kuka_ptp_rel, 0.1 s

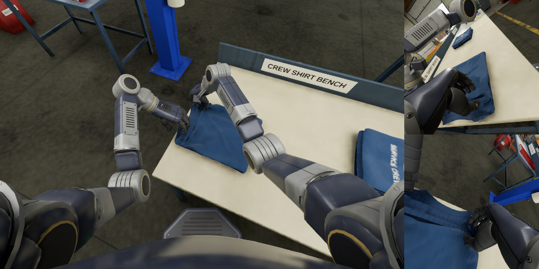R joints -13 48 -13 45 20 -68 -34, 613 1 52, -5 -20 -98, 60 77 -19, 30, tips 15 24 124, 21 69 125, 4 70 125, -12 69 122, -27 72 109. L joints -3 29 10 76 44 -113 -87, 451 95 102, -7 -17 -98, 14 98 -17, 24, tips 15 -27 124, 21 -66 125, 4 -67 125, -13 -67 122, -27 -69 109. Torso joints 641. Base. Head 0 60. Camera 101 0 685, 49 0 -87, 0 -100 0

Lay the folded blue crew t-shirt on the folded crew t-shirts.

R: PTP_REL {A1 0.02, A2 0.22, A3 0.18, A4 0.48, A5 0.38, A6 -0.36, A7 -0.25}
R: GRIP(44.7)
R: SET_thumb({thumb_x 0.0, thumb_y -7.6, thumb_z 0.0})
R: SET_index({index_x 0.0, index_y 7.5, index_z 0.0})
R: SET_middle({middle_x 0.0, middle_y 7.0, middle_z 0.0})
R: SET_ring({ring_x 0.0, ring_y 5.9, ring_z 0.0})
R: SET_little({little_x 0.0, little_y 6.5, little_z 0.0})
L: PTP_REL {A1 -0.22, A2 -0.01, A3 -0.56, A4 0.28, A5 -0.78, A6 0.18, A7 -0.22}
L: GRIP(40.3)
L: SET_thumb({thumb_x 0.0, thumb_y 7.6, thumb_z 0.0})
L: SET_index({index_x 0.0, index_y -7.5, index_z 0.0})
L: SET_middle({middle_x 0.0, middle_y -7.5, middle_z 0.0})
L: SET_ring({ring_x 0.0, ring_y -7.5, ring_z 0.0})
L: SET_little({little_x 0.0, little_y -7.0, little_z 0.0})
